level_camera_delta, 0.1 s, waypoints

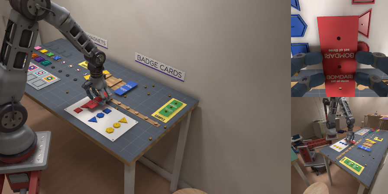R -196 825 1114, 2 100 2, -78 1 62, 46, tips 19 -32 132, 18 31 131, -18 31 131, -18 -31 131. Base. Camera 1657, 3 58 81, 100 -5 0

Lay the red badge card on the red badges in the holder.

R454504485504499496486t500502499i500497500m500496499r500504499 B500500500
